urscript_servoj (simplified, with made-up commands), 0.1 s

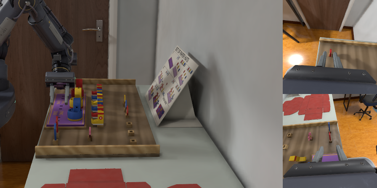R joints -26 43 3 110 -56 83 157, 390 -188 123, 0 -73 -68, -100 0 0, 42. L joints -48 42 -58 120 -39 39 120, 384 337 108, 0 62 -79, 100 0 0, 22. Torso joints 513. Base. Camera 515 -1694 631, 12 95 -30, 99 -11 4
right: servoj([-0.4516, 0.7498, 0.0541, 1.9189, -0.9829, 1.4484, 2.7468])
right: rq_move(157)
left: servoj([-0.8349, 0.7415, -1.0125, 2.0960, -0.6765, 0.6813, 2.0994])
left: rq_move(204)
set_torso([0.513])
set_base([0.000, 0.000, 0.0000])

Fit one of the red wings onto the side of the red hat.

right: servoj([-0.3948, 0.7997, -0.0270, 1.9932, -1.1019, 1.3780, 2.8057])
left: servoj([-0.8271, 0.9277, -1.0216, 2.1020, -0.7037, 0.5953, 2.2272])
set_base([0.000, 0.000, -0.0002])
